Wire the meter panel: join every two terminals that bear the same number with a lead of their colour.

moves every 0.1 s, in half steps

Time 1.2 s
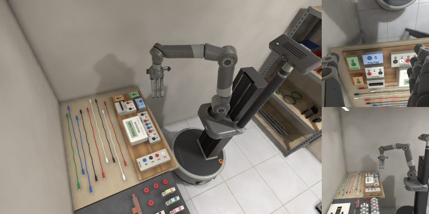C550 R515717480500600500528500404152t500408676i530590678m500590678r470590678e611633462

hold
Ri500503499r500503499
Ri500513494r500513494
Ri500520490r500520490
Ri500527483r500527483
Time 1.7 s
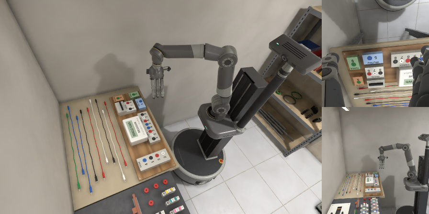C550 R515717480500600500528500404152t500408676i530606671m500590678r470606671e611633462

Ri500521485r500521485
Ri500513490r500513490
Ri500507494r500507494
hold
Rt500501500i500501499m500499500r500501499
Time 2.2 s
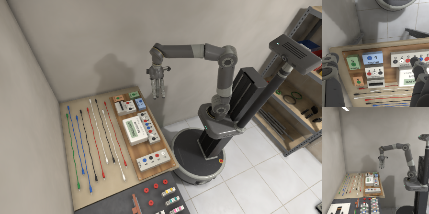C550 R515717480500600500528500404152t500407676i530624657m500590678r470624657e611633462

R516500504t500509500m500491500
R537500510t500512500m500488500
R537498510t500511499m500489499
R517498506t500509499m500490499
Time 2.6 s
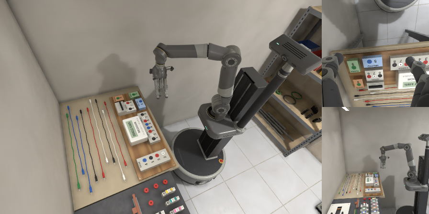C550 R521717482500600500528500404136t500419676i530625657m500578678r470625657e616631462

R501502503t500507500m500489500
Rt500507500m500488500
Rt500507500m500488500
Rt500507500m500488500
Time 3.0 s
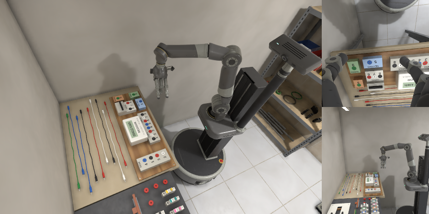C550 R521717482500600500528500404116t500426676i530625657m500565678r470625657e616631462

Rt500508500m500488500
Rt500508499m500488500
Rt500509499m500488496
R500494500t500509500m500488491
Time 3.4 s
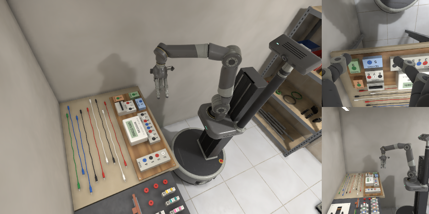C550 R521717482500600500528500404092t500435676i530625657m500550678r470625657e616631462

R500486500t500510500m500487484e500486500
R500480500t500510500m500488486e500476500
R500474500t500510500m500489492e500470500
R500468500t500511493m500490497e500466500
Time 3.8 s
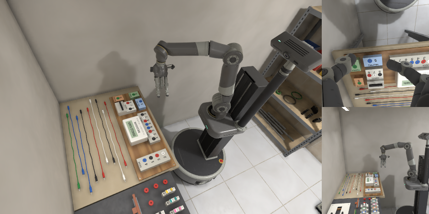C550 R521712482500600500528500404061t500447676i530625657m500532661r470625657e616627462

R500458500t500512488m500494499e500460500
R502452501t500512485m500495500e502458501
R500450500t500512488m500496500e503458499
R500454500t500509493e500460500
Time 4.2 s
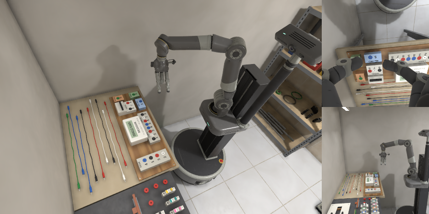C550 R521702482500600500528500404037t500464661i530625657m500524660r470625657e617618462

R500460500t500507497m500499500e500460500
R500458500t500506500e500460500
R500460500t500505500e500460500
R500460500m500498499e500460500
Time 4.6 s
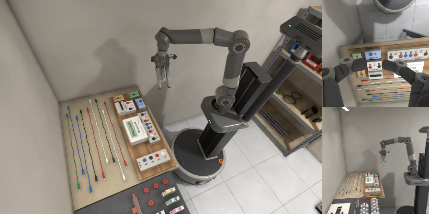C550 R521693482500600500528500404028t500472658i530625657m500523660r470625657e617609462

R500460500t500504499i500496504m500494498r500496504e500460500
R500460500t500507497i500493506m500489495r500493506e500460500
R500460500t500500501i500501499m500501500r500501499e500460500
R500460500t500500501m500506502e500460500
